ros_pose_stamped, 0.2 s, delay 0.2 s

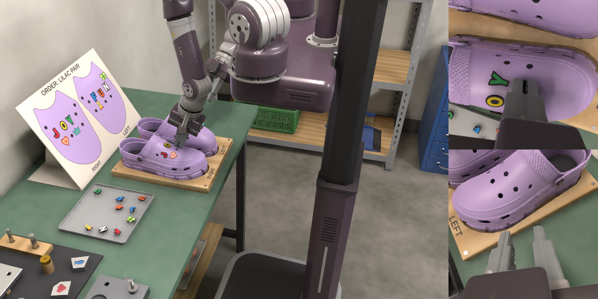R 327 -183 141, 28 65 -70, 94 -33 7, 24. L 323 56 111, 33 -8 -94, -94 2 -33, 3. Base. Camera -174 1099 903, 26 -77 -58, -95 -31 -1
right_pose: {position: {x: 0.3274, y: -0.1832, z: 0.1412}, orientation: {x: -0.745, y: -0.544, z: -0.332, w: 0.196}}
right_gripper: {position: 0.0240}
left_pose: {position: {x: 0.3234, y: 0.0557, z: 0.1113}, orientation: {x: -0.685, y: 0.708, z: -0.146, w: 0.090}}
left_gripper: {position: 0.0033}
base: {forward: 0.0000, left: 0.0000, turn_left: 0.000}

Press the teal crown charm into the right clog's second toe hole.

right_pose: {position: {x: 0.3280, y: -0.1830, z: 0.1411}, orientation: {x: -0.746, y: -0.544, z: -0.331, w: 0.196}}
left_pose: {position: {x: 0.3294, y: 0.0590, z: 0.1017}, orientation: {x: -0.708, y: 0.703, z: -0.060, w: 0.029}}
left_gripper: {position: 0.0065}
